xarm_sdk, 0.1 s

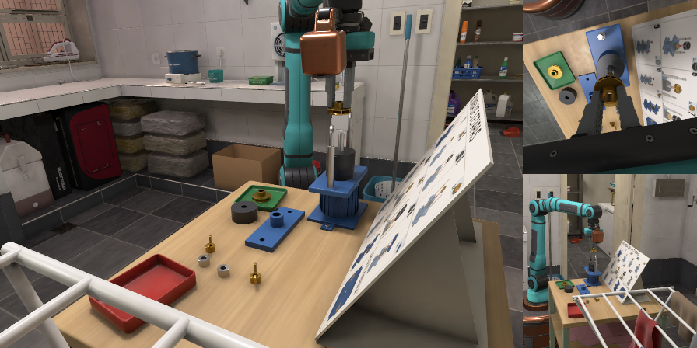R 633 128 1047, 1 0 -100, 32 95 1, 20. Camera 1333 107 1170, -91 -18 -36, -18 98 -5
arm.set_servo_cartesian([632.5, 127.8, 1047.0, 179.6, 0.4, 161.6])
arm.set_gripper_position(157)

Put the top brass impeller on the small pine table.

arm.set_servo_cartesian([670.3, 93.0, 1056.8, 179.7, 0.3, 161.6])
arm.set_gripper_position(0)
